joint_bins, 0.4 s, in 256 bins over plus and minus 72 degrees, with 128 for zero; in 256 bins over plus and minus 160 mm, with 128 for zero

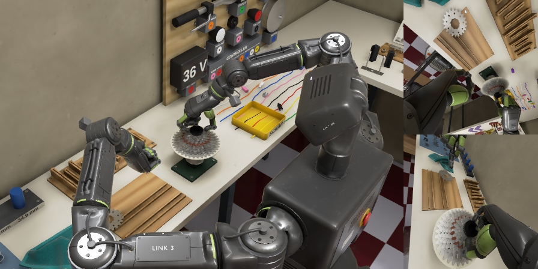R joints 116 48 -119 107 101 -40 6, 493 -139 141, -1 0 -100, 66 75 0, 28, tips 16 17 106, 16 77 108, 6 43 74, -10 40 66, -21 39 59. L joints 88 48 -76 98 121 -74 142, 468 65 226, -2 -98 -20, 11 -20 97, 0, tips 33 -78 94, 29 -110 121, 5 -40 64, -10 -38 59, -22 -38 55. Torso joints 371. Base. Camera -210 768 1067, 47 -62 -63, -77 -64 5

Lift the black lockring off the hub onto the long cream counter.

130 122 129 142 78 106 223 75 128 128 128 128 128 128 128 128 128 128 128 128 128 128 128 128 128 128 128 128 128 128 0 128 128 128 128 128 128 128 128 128 128 128 128 128 128 128 129 128 128 128
